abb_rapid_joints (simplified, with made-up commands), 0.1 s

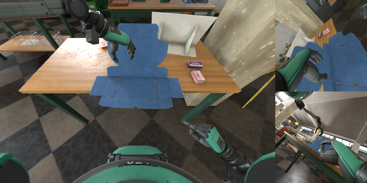R joints -43 10 28 113 134 -74 -114, 255 -244 797, 60 63 -49, 34 36 87, 0, tips 33 78 95, 29 110 121, 5 40 64, -10 37 58, -22 37 55. L joints 121 48 -107 106 106 -47 -17, 517 64 1007, 16 3 -99, -35 94 -3, 50, tips 15 -15 125, 21 -79 125, 4 -79 126, -12 -80 121, -28 -82 109. Torso joints 223. Base. Head 0 46. Camera 143 0 1263, 58 0 -81, 0 -100 0
T_ROB_R: MoveAbsJ [-42.9,9.6,28.4,112.7,134.4,-73.9,-114.1], v10, fine, tool0;
T_ROB_R: g_MoveTo 0.0;
T_ROB_R: Set_thumb [33.1,77.6,94.8];
T_ROB_R: Set_index [28.8,109.7,121.3];
T_ROB_R: Set_middle [5.2,40.3,64.1];
T_ROB_R: Set_ring [-9.7,37.2,58.4];
T_ROB_R: Set_little [-21.7,37.0,54.7];
T_ROB_L: MoveAbsJ [120.8,47.7,-106.7,106.5,106.2,-46.6,-17.4], v10, fine, tool0;
T_ROB_L: g_MoveTo 49.7;
T_ROB_L: Set_thumb [14.8,-14.5,124.8];
T_ROB_L: Set_index [21.1,-79.3,125.4];
T_ROB_L: Set_middle [4.0,-79.1,125.6];
T_ROB_L: Set_ring [-12.0,-79.8,121.4];
T_ROB_L: Set_little [-27.7,-81.8,108.9];
Set_torso [223.2];
Set_base [0.0,0.0,0.0];
Set_head [-0.1,45.9];

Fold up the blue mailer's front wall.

T_ROB_R: MoveAbsJ [-39.7,7.4,19.1,106.5,136.7,-75.1,-124.2], v400, fine, tool0;
T_ROB_R: Set_thumb [33.2,77.8,95.0];
T_ROB_R: Set_index [28.9,109.9,121.3];
T_ROB_R: Set_middle [5.3,39.9,64.0];
T_ROB_R: Set_ring [-9.8,37.3,58.3];
T_ROB_R: Set_little [-21.5,37.1,54.6];
T_ROB_L: MoveAbsJ [112.4,47.4,-105.6,101.7,110.0,-45.0,-37.8], v400, fine, tool0;
T_ROB_L: g_MoveTo 49.6;
T_ROB_L: Set_thumb [14.8,-14.6,124.8];
T_ROB_L: Set_index [21.1,-80.1,125.4];
T_ROB_L: Set_middle [3.5,-78.4,125.6];
Set_torso [222.2];
